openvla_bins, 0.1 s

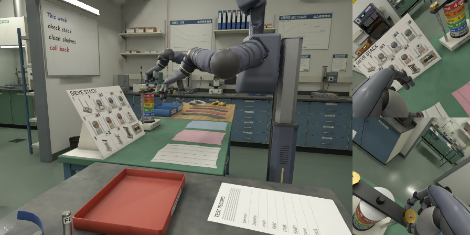R -154 -197 1517, -1 99 17, -96 -5 26, 10, tips 3 28 124, 26 62 125, 6 45 70, -10 42 62, -22 41 56. L -16 -80 1105, -1 98 18, 97 6 -25, 55, tips 15 -12 124, 24 -82 126, 6 -82 125, -10 -41 66, -22 -39 59. Base. Camera 1150, 1 -98 -18

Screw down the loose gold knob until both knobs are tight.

128 128 128 128 128 128 0 130 128 128 127 128 128 128 128 128 128 128 128 128 128 128 128 128 128 128 128 128 147 128 128 128 128 128 128 128 128 128 128 128 128 128 128 128 128 128 128
